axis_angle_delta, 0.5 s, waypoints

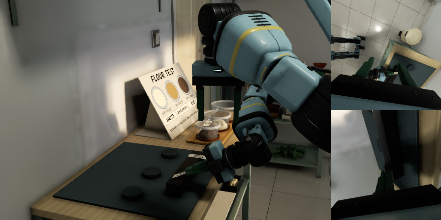R 615 17 882, 89 -13 -43, -43 6 -90, 0. L 517 218 1122, 0 0 -100, 100 0 0, 66. Base. Camera 450 1000 1370, 22 -93 -28, -97 -22 -3

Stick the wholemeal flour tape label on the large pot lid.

right position: 0.0 0.0 3.3
left position: 0.0 0.0 0.0
base: 0.0 0.0 0.0
